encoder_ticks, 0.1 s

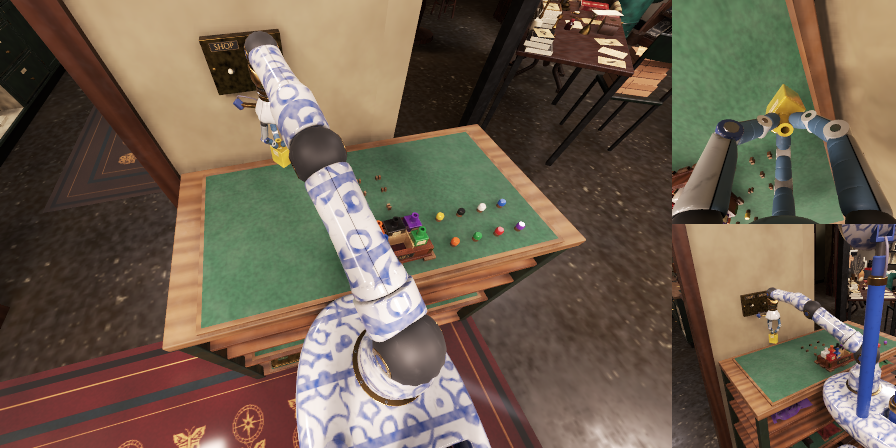R joints -15 57 -14 33 12 87 58, 690 129 154, 7 2 -100, 63 -77 3, 12, tips 0 -14 146, 13 8 146, -12 6 146. Torso joints 524. Base. Head -15 55. Camera 10 133 661, 55 -15 -82, -26 -97 0
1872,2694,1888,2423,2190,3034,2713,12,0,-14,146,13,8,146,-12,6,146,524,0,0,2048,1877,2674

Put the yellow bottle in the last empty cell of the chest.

1878,2660,1890,2415,2186,3075,2694,0,0,-3,141,-1,-1,137,3,-1,137,524,0,0,2048,1878,2674
